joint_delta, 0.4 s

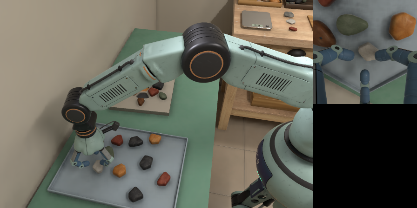R joints -5 58 61 0 57 -94, 649 63 40, 0 0 -100, -17 99 0, 40, tips 0 -29 132, 24 13 132, -24 14 132. Torso joints 322. Base. Camera 388 532 765, 9 -72 -69, -99 -11 -1

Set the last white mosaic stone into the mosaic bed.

R498512512499476497507t500497500i503503500m497502500 B500500500
